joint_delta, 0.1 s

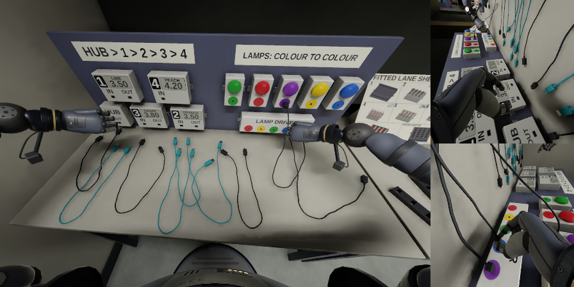R joints 61 78 -73 106 109 -27 -94, 572 -323 885, 74 -5 -67, 6 100 0, 4, tips 16 33 124, 17 59 125, 7 45 63, -10 43 56, -22 42 51. L joints 42 88 -41 103 130 -46 -113, 531 382 969, 74 -5 -67, 7 100 0, 17, tips 15 -24 124, 15 -70 125, 6 -43 74, -10 -40 66, -21 -40 59. Torso joints 616. Base. Head 0 48. Camera 129 0 1325, 67 0 -74, 0 -100 0

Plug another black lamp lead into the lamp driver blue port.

R499491505485512491484496t503516495i502485494m500500500r500500500l500500500 L500500500500500500500499i501501500m500500500r500500500l499500500 B500500500
